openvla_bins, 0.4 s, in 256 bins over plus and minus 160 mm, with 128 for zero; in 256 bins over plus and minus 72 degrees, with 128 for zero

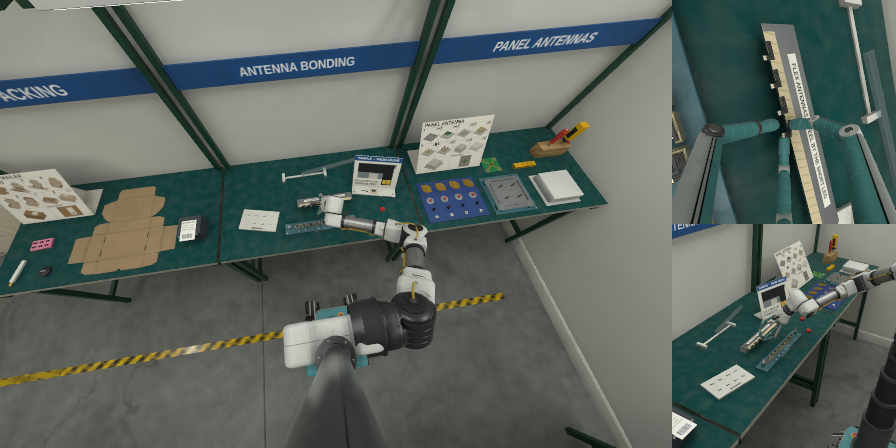R -81 -112 1289, -25 -8 96, 57 -82 8, 15, tips 0 -14 199, 12 7 199, -12 7 199. Base. Camera 1160, 0 -41 -91

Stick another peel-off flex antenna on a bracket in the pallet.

127 130 128 132 121 142 22 128 128 128 128 128 128 128 128 128 128 128 128
